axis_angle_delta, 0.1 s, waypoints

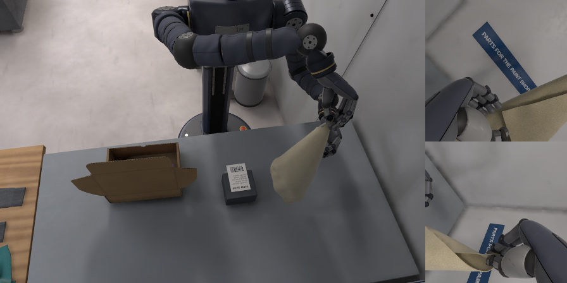R 604 167 536, 64 -20 -74, 23 97 -6, 0, tips 19 44 125, 22 56 127, 7 44 124, -13 47 122, -27 49 109. L 546 228 298, 53 -85 0, -85 -53 0, 31, tips 15 -24 124, 21 -70 126, 4 -70 125, -12 -71 121, -27 -72 110. Base. Camera 986 -214 1196, -49 9 -87, 14 99 3

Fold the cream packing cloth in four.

right position: -0.1 0.0 0.0; rotation: 0.10 -0.16 0.98 0.6; thumb: 0.1 3.3 -1.8; index: -0.3 -2.3 -1.0; middle: -0.2 -0.6 -0.4; ring: 0.0 0.0 0.0; little: -0.1 0.0 0.0
left position: 0.1 0.0 0.0; gripper: 3.1; thumb: 0.0 0.0 0.0; index: 0.0 0.0 0.0; middle: 0.0 0.0 0.0; ring: 0.0 0.0 0.0; little: 0.0 -0.1 0.0
base: 0.0 0.0 0.1
